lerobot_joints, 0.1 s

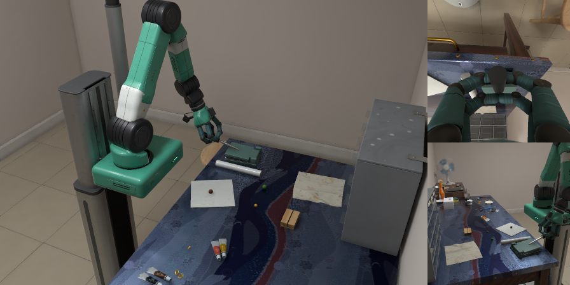R joints -79 25 140 -76 26 56, 229 315 59, 44 4 -90, -10 100 0, 0, tips 19 -7 134, 18 8 134, -18 6 126, -18 -7 126. Torso joints 688. Camera 821 -975 915, -36 77 -52, 91 42 -1
{"j1.pos": -79.3, "j2.pos": 24.7, "j3.pos": 140.5, "j4.pos": -75.6, "j5.pos": 26.2, "j6.pos": 56.1, "grip.pos": 0, "thumb_x.pos": 19.0, "thumb_y.pos": -6.7, "thumb_z.pos": 134.2, "index_x.pos": 18.4, "index_y.pos": 7.6, "index_z.pos": 134.0, "middle_x.pos": -18.4, "middle_y.pos": 6.0, "middle_z.pos": 126.2, "ring_x.pos": -18.4, "ring_y.pos": -7.0, "ring_z.pos": 126.3, "t1.pos": 687.5}

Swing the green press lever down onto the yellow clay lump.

{"j1.pos": -78.6, "j2.pos": 26.3, "j3.pos": 140.7, "j4.pos": -78.4, "j5.pos": 24.4, "j6.pos": 58.8, "grip.pos": 0, "thumb_x.pos": 18.1, "thumb_y.pos": 4.6, "thumb_z.pos": 124.8, "index_x.pos": 18.4, "index_y.pos": -7.3, "index_z.pos": 121.6, "middle_x.pos": -18.4, "middle_y.pos": -4.1, "middle_z.pos": 124.7, "ring_x.pos": -18.4, "ring_y.pos": 4.4, "ring_z.pos": 124.0, "t1.pos": 687.4}
